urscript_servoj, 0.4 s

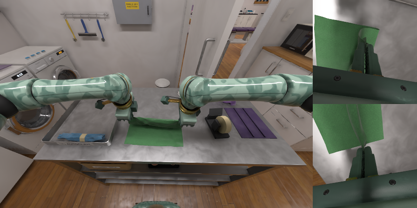R joints 100 35 -96 121 108 -102 31, 440 -112 92, 21 0 -98, 98 -4 21, 2. L joints 95 36 -92 115 106 -104 21, 470 122 84, 21 0 -98, 98 -3 21, 4. Torso joints 299. Base. Head 0 45. Camera 163 0 477, 71 0 -71, 0 -100 0
servoj([1.7484, 0.6080, -1.6732, 2.1125, 1.8782, -1.7745, 0.5404]) # right
rq_move(249) # right
servoj([1.6630, 0.6229, -1.5975, 2.0111, 1.8537, -1.8075, 0.3623]) # left
rq_move(246) # left
set_torso([0.299])
set_base([0.000, 0.000, 0.0000])
set_head([-0.0001, 0.7857])

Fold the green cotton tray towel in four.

servoj([1.7976, 0.5710, -1.6221, 1.8986, 2.0096, -1.8060, 0.3648]) # right
servoj([1.7040, 0.5539, -1.5588, 1.7869, 1.9570, -1.8381, 0.2110]) # left
rq_move(241) # left
set_base([0.000, 0.000, 0.0001])
set_head([-0.0013, 0.7860])
